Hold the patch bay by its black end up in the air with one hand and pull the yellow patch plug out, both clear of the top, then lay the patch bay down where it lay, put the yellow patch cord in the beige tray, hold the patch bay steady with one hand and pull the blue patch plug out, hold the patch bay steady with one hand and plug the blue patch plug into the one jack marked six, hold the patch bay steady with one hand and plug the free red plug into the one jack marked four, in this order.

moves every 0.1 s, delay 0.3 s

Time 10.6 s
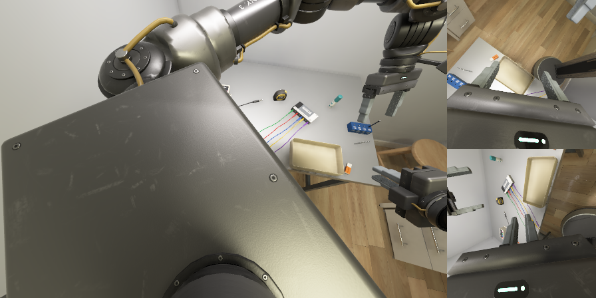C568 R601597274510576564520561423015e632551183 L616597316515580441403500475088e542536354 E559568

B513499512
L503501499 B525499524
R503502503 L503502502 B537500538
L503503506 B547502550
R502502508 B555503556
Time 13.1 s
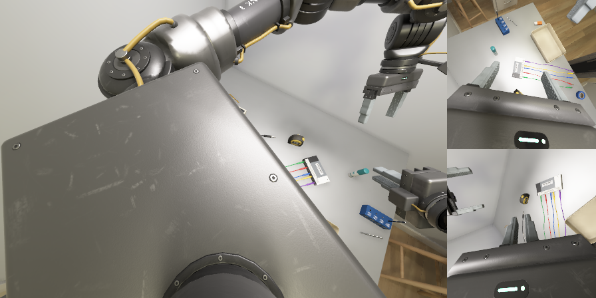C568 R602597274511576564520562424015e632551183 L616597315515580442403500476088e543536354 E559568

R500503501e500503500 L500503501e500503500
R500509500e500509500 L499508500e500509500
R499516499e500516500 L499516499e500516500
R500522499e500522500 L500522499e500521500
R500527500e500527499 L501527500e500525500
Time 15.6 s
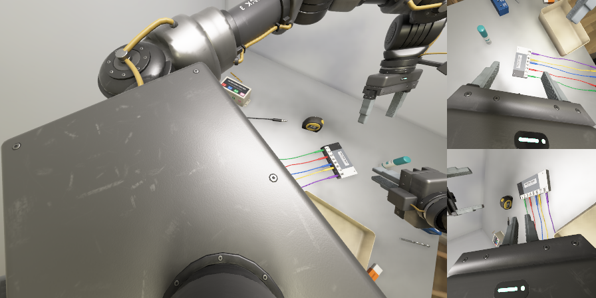C568 R602597274511576564520562424015e632550183 L616597315515580441403500476088e542536354 E559568

L500501500
E491499
E470496
E438491
E404486
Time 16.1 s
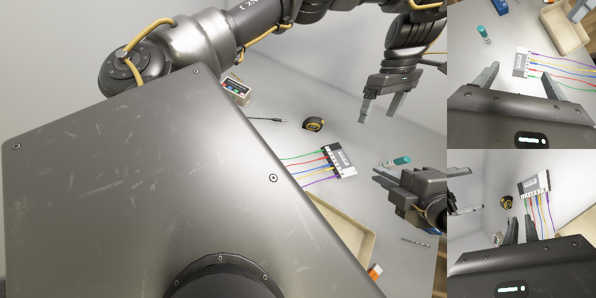C568 R602598274511576564520562424015e632551183 L616597315515580442403500475088e542536354 E559568

E375482
E356480
E348479
E354480
E372482
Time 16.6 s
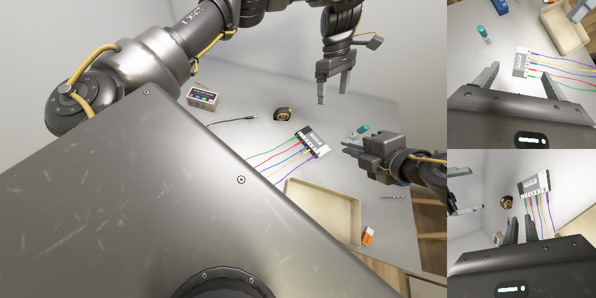C565 R578599310484576563548562438015e642552239 L575598354537580452421500439088e492537360 E536565

E401486
E437491
hold
hold
hold
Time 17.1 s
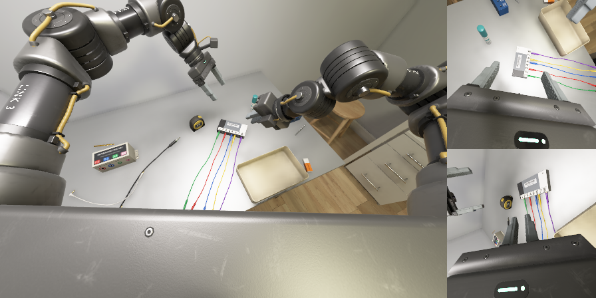C559 R517600341450576541576562479015e611553322 L488599374558580484474500404088e418538329 E499559

hold
hold
hold
R499506498e500499500 L499506499
R498515497e501502500 L498514497
R496529494500499500500e500516499 L495528494500499500500
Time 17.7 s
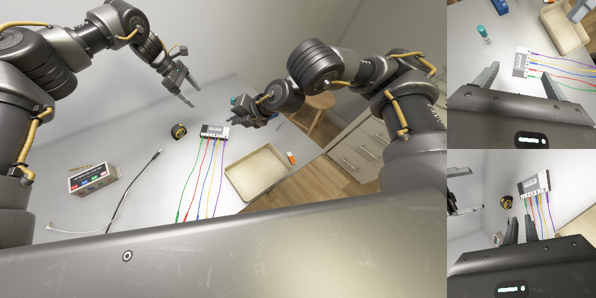C558 R504600342445576535578562488015e600554334 L472599372560580491485500401088e407539319 E492558

R493540494 L494538492
R489545496 L494546492
R485543501500499500500 L497546494
R483538506 L500545496500499500500
R482532509 L503543497
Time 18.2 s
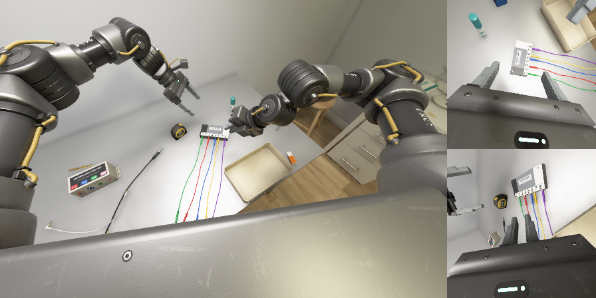C558 R502612340445576534578562489015e599559334 L470611369560580491485500401088e404545318 E492558

R485522509 L505539499
R490513506 L505535499
R495506503 L504526499
L503517499
L501508500
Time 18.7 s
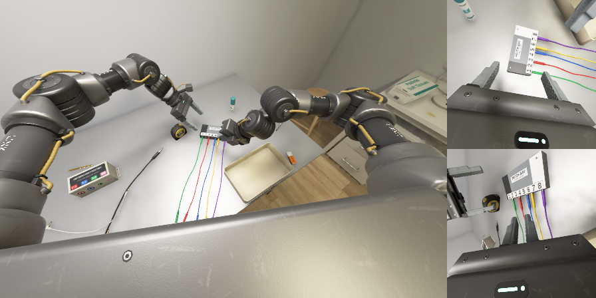C558 R494628343445576534578561489015e594576332 L471632368560580491486500401088e404558318 E492558

hold
hold
hold
hold
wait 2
R501501500 L503504499
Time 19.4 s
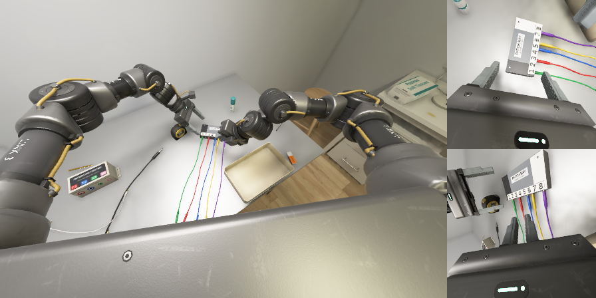C558 R493629344445576534578562489015e593578332 L472638368560580492486500401088e406563318 E492558

R502502500499500500500 L507509498
L511515497
L513517498
L512517497
L510514498
L507509499
L505506499
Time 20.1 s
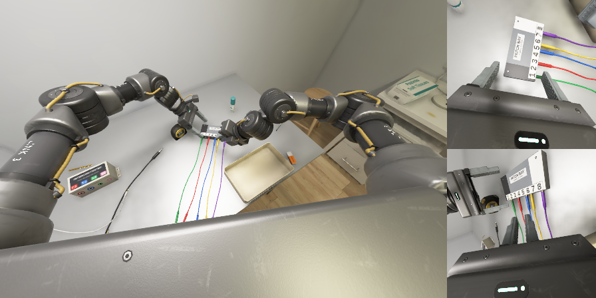C558 R494629344445576533578561489015e594578331 L476644367560580491486500401088e410567318 E492558

hold
hold
hold
L500500500500500500460
L500500500500500500460
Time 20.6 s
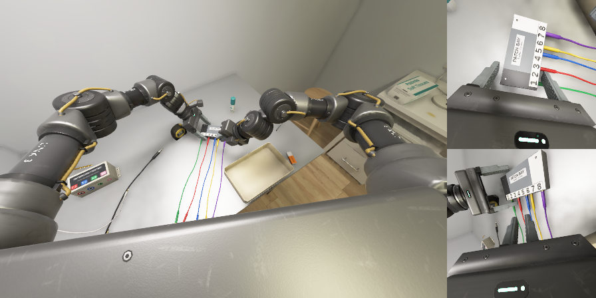C558 R494629344445576533578561489015e594578331 L479648366560580492486500401088e412569318 E492558

L500500500500500500460
L500499500500500500460
L500499500500500500490
L500497500500500500490
L500493499500500500490
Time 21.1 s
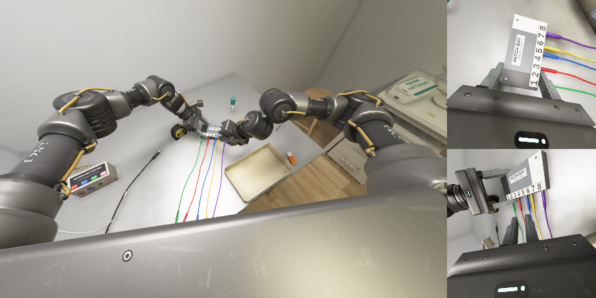C558 R494629344445576533578561489015e594578331 L479648366560580492486500401070e412569318 E492558

L500486499
L500481498
L499478497
L499478496
L499479495
L500480494
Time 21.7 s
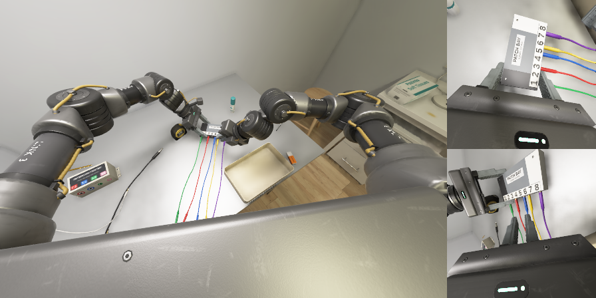C558 R494629344445576533578561489015e594578331 L479643366559580492486500401070e409566318 E492558

L500484495
L499489496
L500494498
L500497499
hold
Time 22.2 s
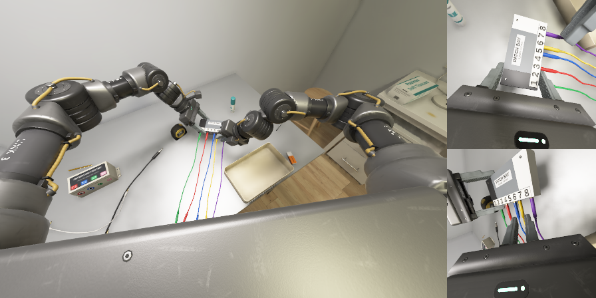C558 R494629344445576533578561489015e594578331 L478634364559580492486500401070e405562317 E492558

hold
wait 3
R497503501501500500500
R494505503
R492508504501500501500
R492508505
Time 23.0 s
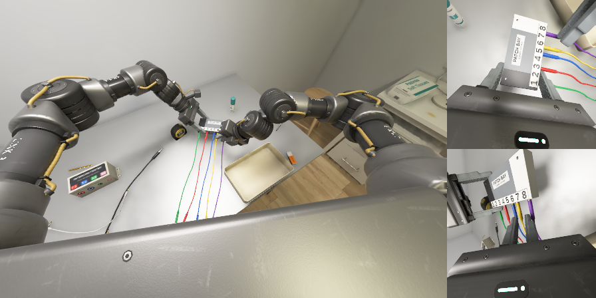C558 R494629344445576533578561489015e594578331 L478633363559580492486500401070e404561317 E492558

R494508503
R496504502
R498502501
hold
hold
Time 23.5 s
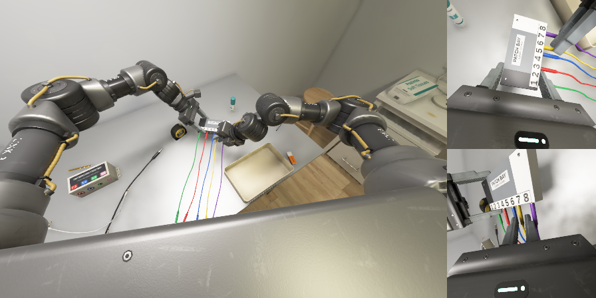C558 R491633346444575534578562490015e592582330 L478633363559580492486500401070e404561317 E492558

hold
R500500499500499500485
hold
hold
R500499500
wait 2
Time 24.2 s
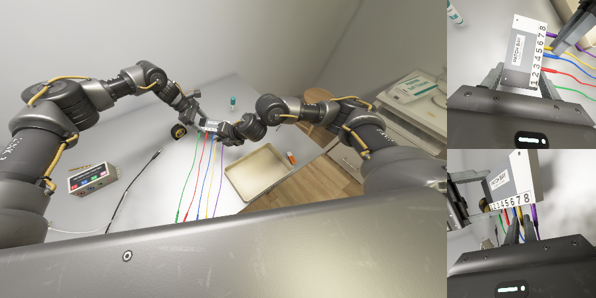C558 R490633346444575534578562490007e592582330 L478633363559580492486500401070e404561317 E492558

L500499500500499499500
R500499499 L500499500501498499500
R500499498 L500499501
R500499497 L500499502501498500500
R499499496 L500499503501497500500
R499500496499499500500
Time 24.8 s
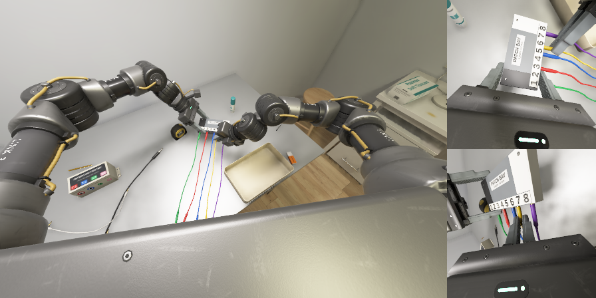C558 R490633346444576534578562490007e592582330 L478633363560580493487501401070e403562317 E492558

R499500495 L500500504501496500500
R499499494
R499499492
R498499492
R498499492
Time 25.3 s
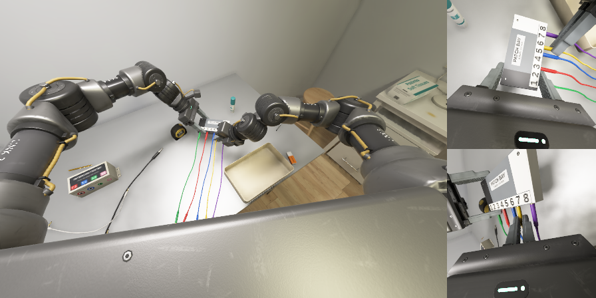C558 R491633346444576534578562490007e592582330 L478633363560580493488500401070e403562317 E492558

R498499492 L499499504501497500500
R499499492 L500499502
R499500493500500501500 L500499500500500500500
R499500494
R499500494 L500500498500502499500
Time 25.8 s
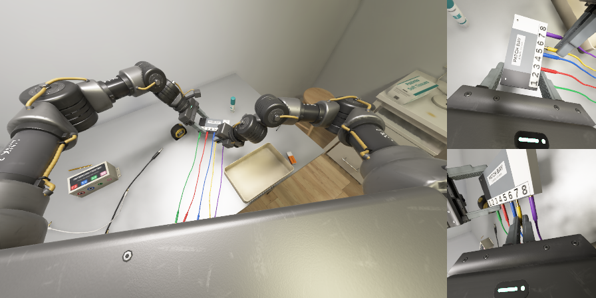C558 R490633343444576533578562490007e591582331 L478633364560580494489501401070e403562317 E492558

R499500494 L500499498
R499500494 L499499498
R499500495501501499500 L499499499499501500500
L500499499
hold
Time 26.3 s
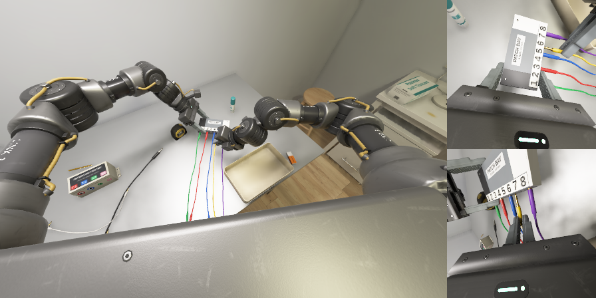C558 R490633340443575533577563490007e591583330 L478633363560580493488501401070e403562317 E492558

hold
hold
hold
R499494497498499500500 L500502501
R499487494496499498500 L500506502
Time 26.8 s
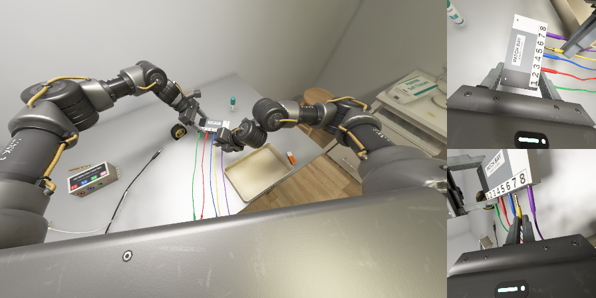C558 R490633339444576534578562490007e590583331 L478633363559580492487500401070e404562317 E492558

R499476490494499496500 L500513503500500499500
R498468487491500493500e473448523 L501517504
R498461482489499491500e468426523 L500519504
R499458477488499490500e470413519 L500518504
R499456471487498490500e472417510 L500518503e510512501
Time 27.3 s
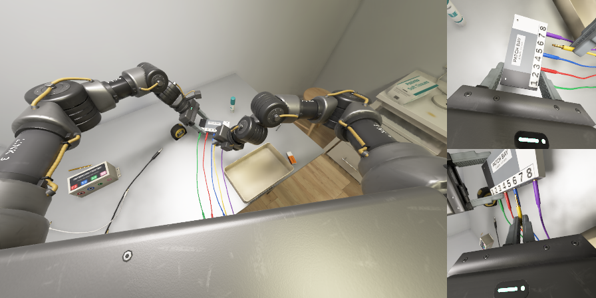C558 R489629337445578531579560488007e586577334 L478636364559580492487500401070e405563317 E492558

R498454466486498490500e474422502 L501517502
R498454461485497490500e476431496 L500513501
R497452459485497491500 L500507501
R496453456485498491500 L500503500
R496453455485498492500
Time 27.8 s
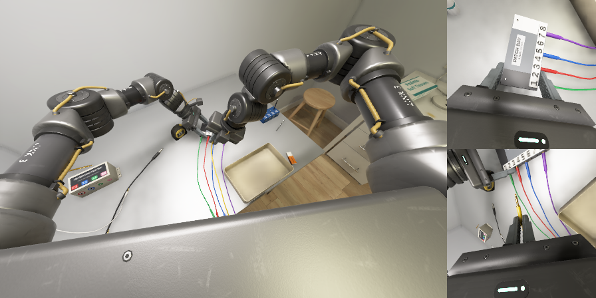C558 R488609326457589513587545479007e573541341 L479645366560580492487500401070e410569318 E492558

R496455454486499492500
R496456455487500492500 L500500500500500500516
R498454459489503493500
R501451466491507494500
R508451479493511496500
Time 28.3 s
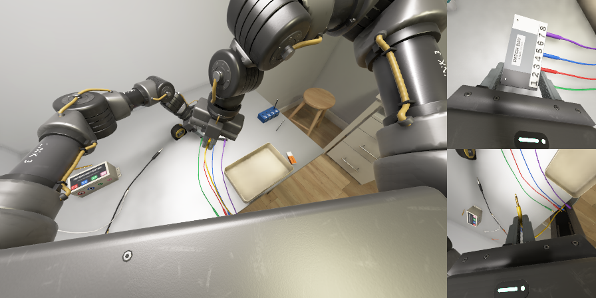C558 R487585303472595489593525473007e561514336 L479648366560580492487500401070e412570318 E492558

R516454493496513497500
R530466508498514498500
R542480518499513498500e552492491
R551491524499513499500e564496487
R554495527499513499500e568496481
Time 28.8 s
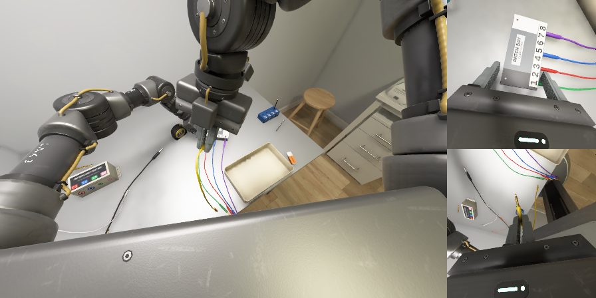C558 R491562292477596482589514457007e567500329 L479648366560580492487500401086e412570318 E492558

R554495527499512499500e565501479
R554496527499512499500e562502475
R554496528500512499500e559501470
R554496528500513499500e554497464
R553496527500512499500e547497463
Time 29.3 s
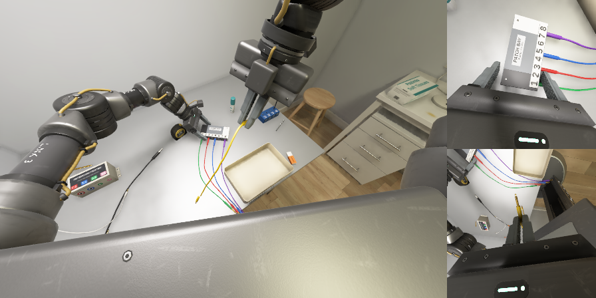C558 R515558304474596486578512438007e599500321 L479648366560580492487500401086e411570318 E492558

R551496525500512499500e539495462
R546497524500511499500e531493464
R541497522500510499500e523492468
R535497519500508499500e516491473
R531497516500507499500e511494479
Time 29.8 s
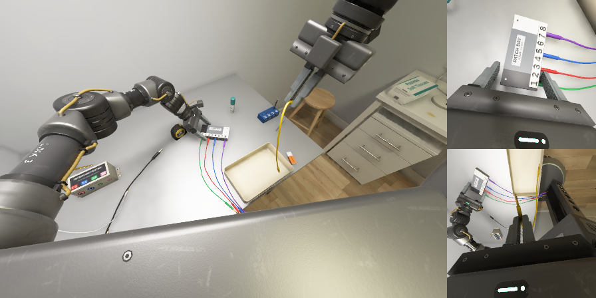C558 R541556318472596490563511423007e621499303 L479648366560580492487500401086e412570318 E492558

R524498513501506499500e507494484
R519498511501504499500e504494488
R513499507500503499500e502495492
R508499504500502499500
R503500502
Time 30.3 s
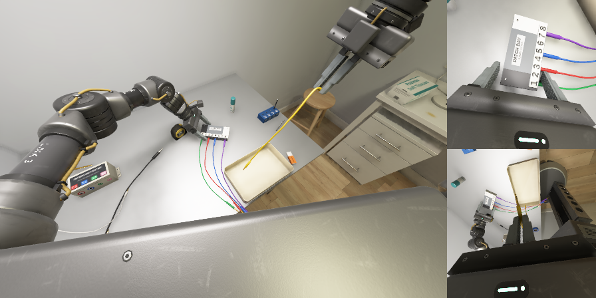C558 R556555326472596493553510416007e628496293 L479648366560580492487500401086e412570318 E492558

R501500501
hold
hold
R501504500
R502511501499500499500
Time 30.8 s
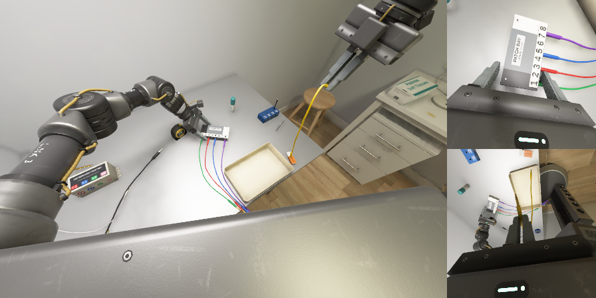C558 R559555327473596494552510415007e628496292 L479648366560580492487500401086e412570318 E492558

R503522501498500499500
R503531501497499498500
R499537500496499498500
R493538498496499498500
R483539493496499497500e488508522
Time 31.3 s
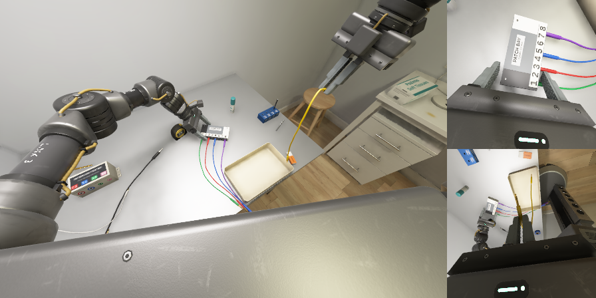C558 R560561328474596493552507415007e629499295 L479648366560580492487500401086e412570318 E492558

R474538489497498498500e482506525
R467538487497498498500e476505529
R464538486497498498500
R465540487498498498500
R468541489499498498500
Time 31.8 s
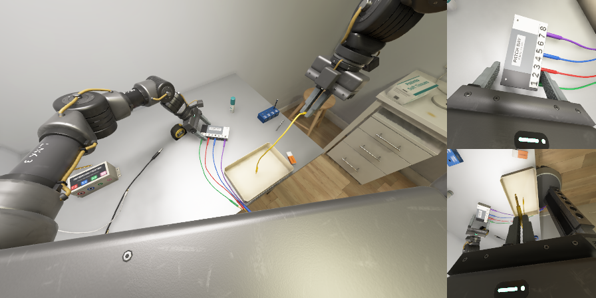C558 R553580325478597486554500416007e622503306 L479648366560580492487500401086e412570318 E492558

R474544491500499496500
R481547494502499494500e460517534
R488550499504500493500e460520531
R494553503506500491500e459525530
R499553506508500490500e457527527
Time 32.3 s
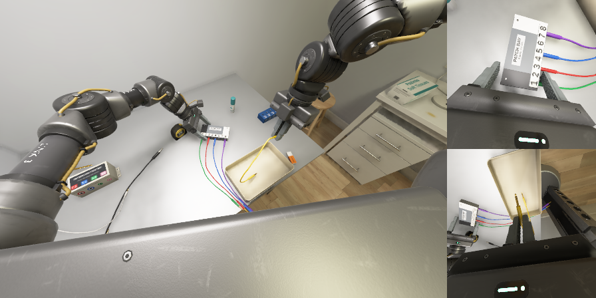C558 R539598320484597482556495417007e608508320 L479648366560580492487500401086e412570318 E492558

R504552507509500488500e456528525
R508550509511500487500e454529522
R511548511512500486500e455537519
R512543511511500487500e464541515
R512537509510501488500e468539511
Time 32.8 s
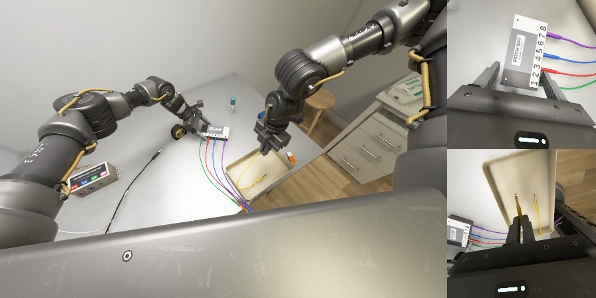C558 R537626322501600493555494417007e583523336 L479648366560580492487500401086e412570318 E492558

R510530507507501491500e471530506
R507523505505500493500e477521504
R504515504503500495500
R502510502502500497500
hold
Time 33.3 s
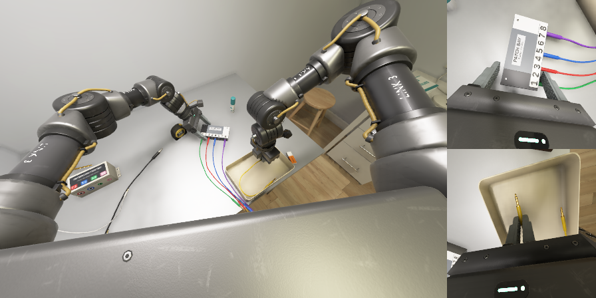C558 R542644326520598509554496416007e568539341 L479647366560580492487500401086e411569318 E492558

hold
hold
hold
hold
R500500500500500500510
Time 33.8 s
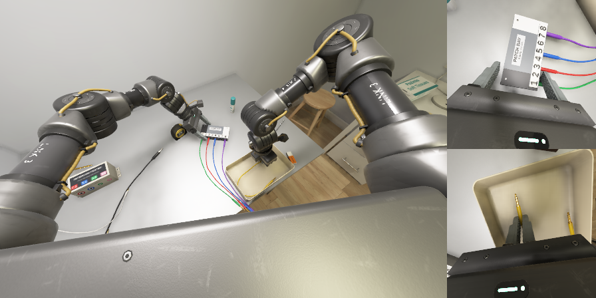C558 R542649327524597511554496416007e566542342 L479648366560580492487500401086e412570318 E492558

R500500500500500500508
hold
hold
R500498499
R500493500
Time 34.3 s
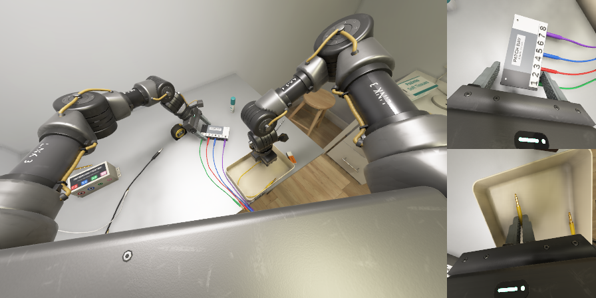C558 R542648327524597511554496416016e566542342 L479648366560580492487500401086e412570318 E492558

R500485500
R500473500
R499465500501499500500
R494464502501497501500
R489471504502494503500
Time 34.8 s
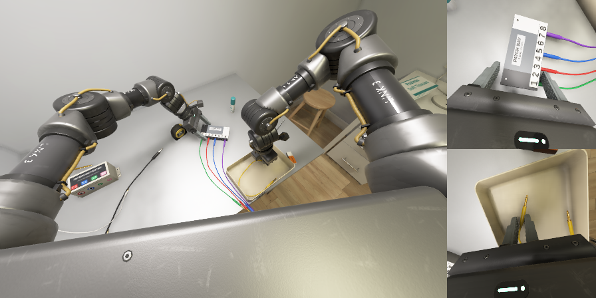C558 R543646327524597511554496416015e566540341 L479648366560580492487500401086e412570318 E492558

R480481508503490505500
R474491510504487506500
R469498512504484507500e492499500
R466502513505483508500e493503501
R465503513505483508500
